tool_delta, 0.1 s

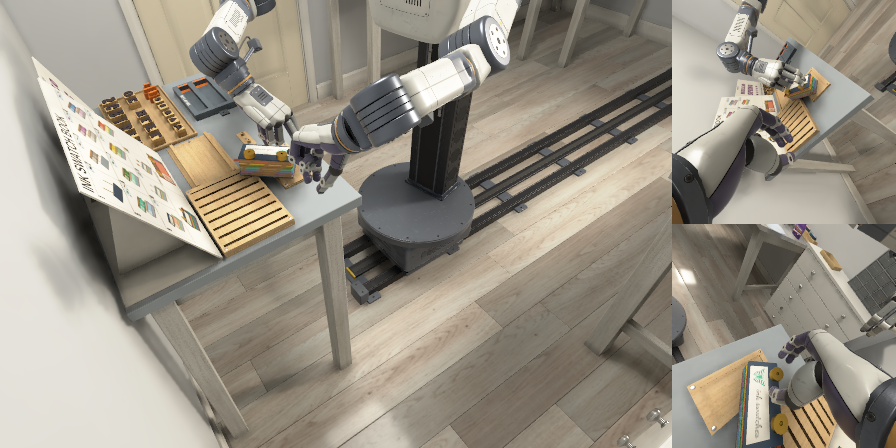R -158 572 793, 0 100 0, 89 0 -46, 47, tips 14 15 124, 24 77 125, 6 77 125, -10 40 66, -21 39 60. L -63 489 569, -31 95 -8, 53 11 -84, 13, tips 15 -33 125, 24 -60 125, 7 -61 126, -10 -40 66, -21 -39 60. Base. Camera 1467, -5 72 69, 100 6 0

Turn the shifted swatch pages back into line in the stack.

R507496481500500525499t500500500i500500500m500500500r500500500l500500499 L500500500500500500501t500500500r500500500l500500500 B500500500
